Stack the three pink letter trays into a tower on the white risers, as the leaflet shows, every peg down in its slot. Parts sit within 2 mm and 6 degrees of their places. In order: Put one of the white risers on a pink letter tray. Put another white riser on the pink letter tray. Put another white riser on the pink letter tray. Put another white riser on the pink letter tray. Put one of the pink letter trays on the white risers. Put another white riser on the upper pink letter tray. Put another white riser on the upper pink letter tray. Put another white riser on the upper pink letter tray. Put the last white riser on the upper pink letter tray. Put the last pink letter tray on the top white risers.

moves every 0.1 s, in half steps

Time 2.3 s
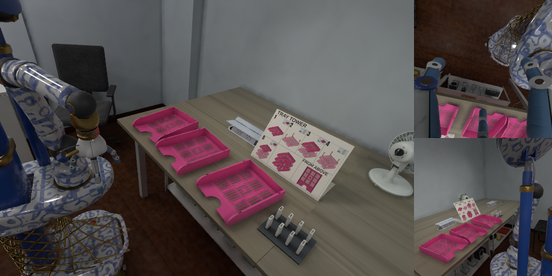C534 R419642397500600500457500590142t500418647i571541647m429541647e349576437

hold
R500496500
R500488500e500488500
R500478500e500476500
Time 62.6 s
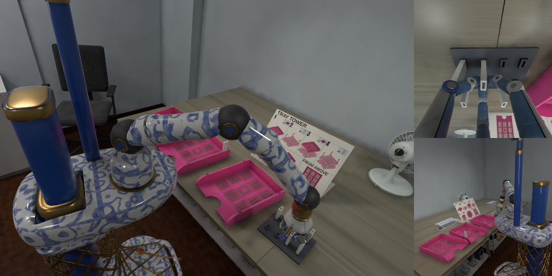C534 R597687379519597516478488597007t500488646i511507646m492504646e523577387

hold
R500496500t500504498i495496497m504498498
R500488500
R500478500i495495497
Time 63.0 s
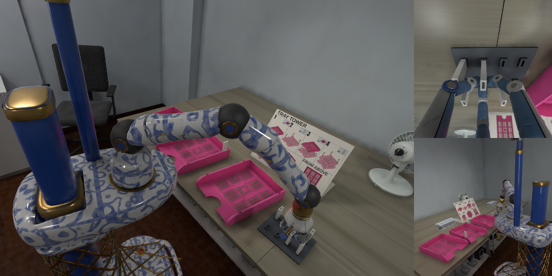C534 R597686380519597516478489597007t500488646i511507646m493504646e523576388

R500464500
R499452503
R494446511
R489446524
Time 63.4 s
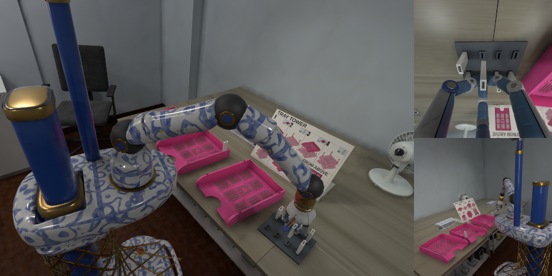C534 R597676381519597516478489597007t500488646i511507646m493504646e521570389

R472450553500502500500
R459452583
R450456602501502502500
R445464610500502504500t500506497i494494496m505497497e462442568
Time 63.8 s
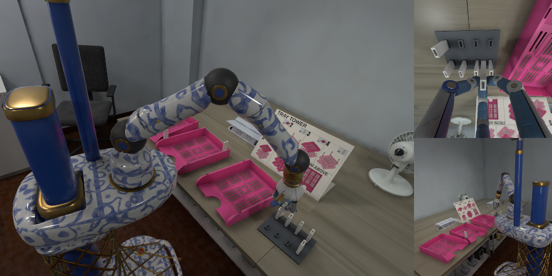C534 R589667396520597515480489597007t500488646i511507646m493504646e514557397

R442474616t500507497i493493496m506497497e461450571
R441478618499502503500i492493495m507496496e459458567
R441482616e459464563
R441484616501502502500m506497497e461468562
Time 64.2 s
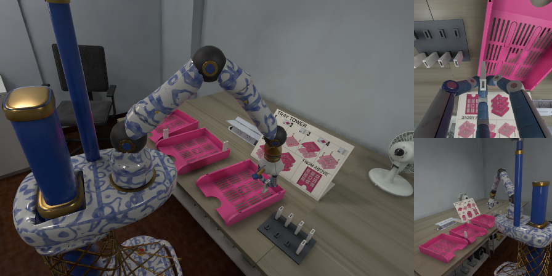C534 R576662423519597514481489598006t500488646i511506646m493504645e505547412

R441486618501502502500t500506497i494494496m504498498
R441488618499502503500t500505498i495495497m502498499
R441488616499502503500t500505497i494494496m504498498
R441486616499502503500i495495497m503498499
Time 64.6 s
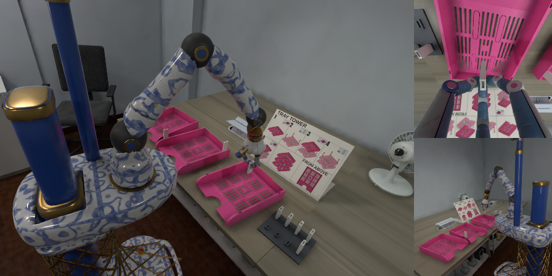C534 R563659448519597514483489598006t500488646i512506646m493504646e496542425

R441486616501502502500m503498498
R441488618501502502500t500505498
R442488616499502503500
R441486616499502503500e454504561
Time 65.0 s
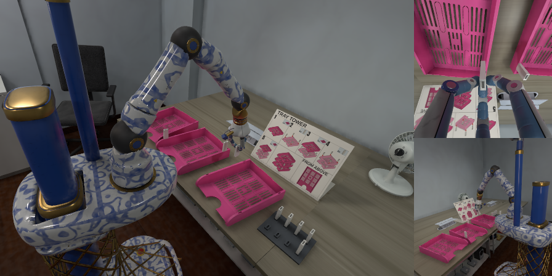C534 R551656473518598513485490598006t500488646i512506646m493504645e487541437

R441488616501502502500e454508561
R441488616
R443490611500502500500
R446494608
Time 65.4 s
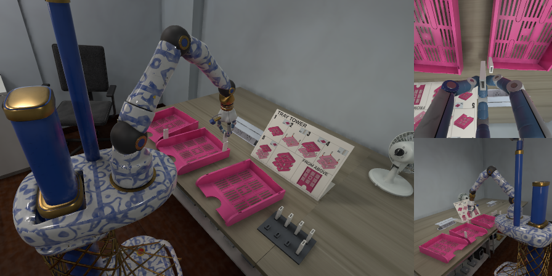C534 R539654497518598513487490599006t500488646i512506646m493504645e478543449

R448504602501502502500
R451514599501502502500
R448524602
R444530608500502500500m502499499
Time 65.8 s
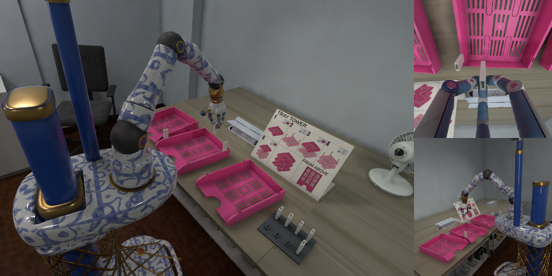C534 R528658520517598512488490599006t500488646i512506646m493504645e473550461

R441532612t500506497i494494496m503498498
R443532611501502502500t501507497i493493496m504497498e471566564
R444532608t501508496i492493495m505497497
R446534603502502499500
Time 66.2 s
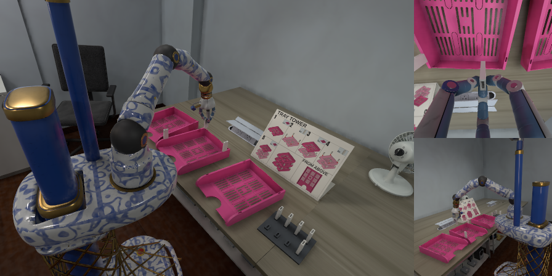C534 R517665543516598511490491599006t500488646i512506646m493504645e467564475

R455534589502502499500
R466532569
R480532541503500501500
R491530519
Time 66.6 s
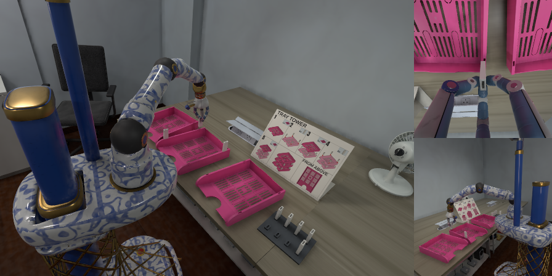C534 R511671555516598511491491599006t500488646i512506646m493504645e465578482

R499518507
Rt501505498i494494497m501499500
R502500499
Rt501506497i494494496
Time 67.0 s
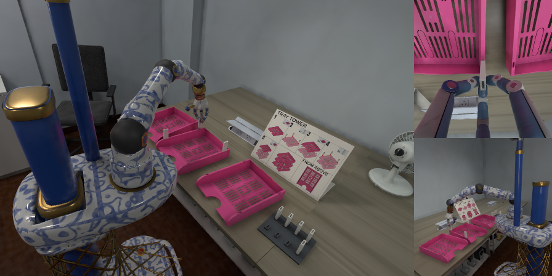C534 R510673556516598512491490599007t500488646i512506646m492504646e465580483

Rt501506497
hold
hold
R502506499500504500500
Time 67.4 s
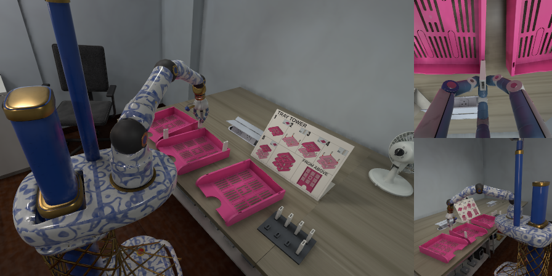C534 R510673556516598512491490599007t500488646i512506646m492504646e465580483

R502512499499508498500
R502516499
R500516500500502500500
R500512500
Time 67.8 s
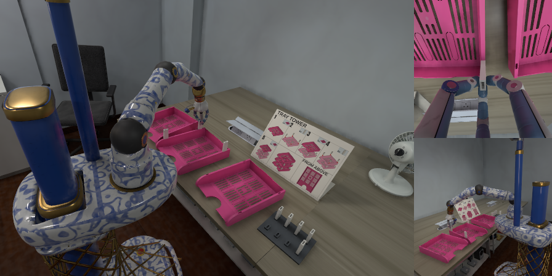C534 R511677556517598511495490599006t500488646i511506646m492504646e465582484

R500506500
Rt501506497m502498498
Ri493493496m503497498
Rt501507497i493493495m504496497
Rt501507497i492492495m505496497
Rt501505498i494494497m504497498
Rt500502499i498498499m501499499
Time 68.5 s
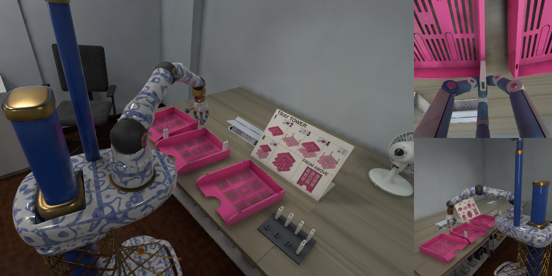C534 R511677556517598511495490599006t500488646i511506646m493503646e465582484

R500500500t500499500i501500500m499501500
Rt500499500i501501500m498501500
Rt500498500i502501500m498501500
Rt500498500i502501500m497501500
Rt500494500i505503500m493504501
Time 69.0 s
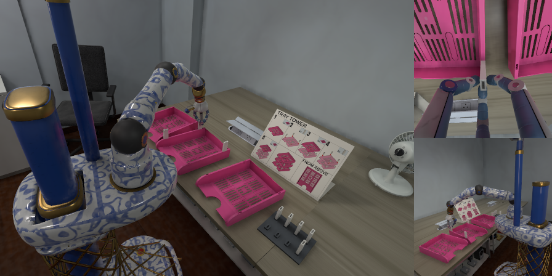C534 R511677556517598511495490599011t500486646i514508646m491505646e465582484

R500496500t500494500i505503500m492505501
R500488500i503502500m493505501
R500474500
R500456500t500499500
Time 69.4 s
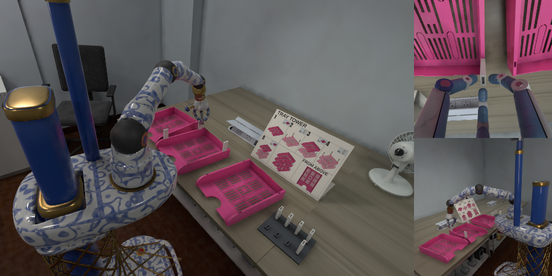C534 R511673556517598511495490599025t500480646i518510646m482510647e465581484

R501444497
R506450489
R513464475
R530480444
